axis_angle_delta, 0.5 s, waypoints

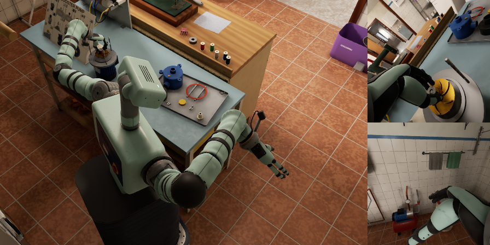R 367 -392 480, 68 -20 -71, -27 -96 2, 81, tips 13 -10 103, 18 89 104, 3 90 105. L 171 749 190, -1 0 -100, -99 -12 1, 22, tips 19 -22 105, 20 -57 105, 5 -56 105. Base. Camera -208 -745 1438, 32 53 -79, 86 -51 1

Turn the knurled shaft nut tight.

right position: 0.1 0.0 0.0; rotation: 0.60 0.74 0.29 0.1; index: 0.0 0.0 0.0
left position: 0.0 0.0 0.0; rotation: 0.01 -0.01 1.00 34.0; gripper: 1.4; thumb: -0.7 -0.2 0.0; index: 0.0 0.6 0.0; middle: 0.1 0.4 0.0
base: 0.0 0.0 0.0
